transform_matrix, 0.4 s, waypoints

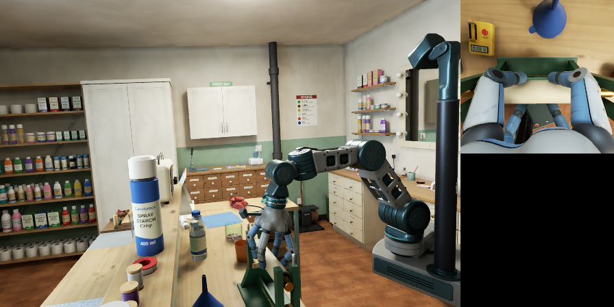R 232 623 166, 7 16 -98, 40 -91 -12, 62, tips 0 -40 157, 41 0 157, 0 41 157, -41 0 157. Base. Camera -334 1128 564, 82 -56 -10, -57 -82 -6
matrix: 0.913 0.401 0.073 0.232 0.387 -0.909 0.158 0.623 0.130 -0.116 -0.985 0.166; gripper: 0.062; thumb: 0.000 -0.040 0.157; index: 0.041 0.000 0.157; middle: 0.000 0.041 0.157; ring: -0.041 0.000 0.157
base: 0.000 0.000 0.000

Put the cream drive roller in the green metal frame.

matrix: 0.913 0.400 0.074 0.232 0.385 -0.909 0.160 0.622 0.131 -0.117 -0.984 0.127; gripper: 0.047; thumb: 0.000 -0.023 0.152; index: 0.012 0.001 0.146; middle: -0.004 0.011 0.145; ring: -0.009 0.001 0.143
